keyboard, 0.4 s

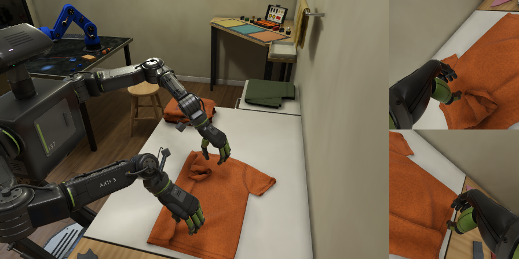R -37 683 537, 0 100 0, 95 0 -30, 35, tips 15 22 124, 21 72 125, 4 72 125, -13 73 122, -28 75 109. L 58 685 815, -1 100 0, -89 -1 45, 35, tips 15 -22 124, 21 -72 125, 4 -72 125, -13 -73 122, -28 -74 109. Base. Camera 776, -1 56 83, 100 2 0

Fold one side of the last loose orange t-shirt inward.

L> a44 f6 w19 q5 j1 x4 thumb -1 -6 0 index 0 2 0 middle 0 1 0 ring 0 1 0 little 0 1 0
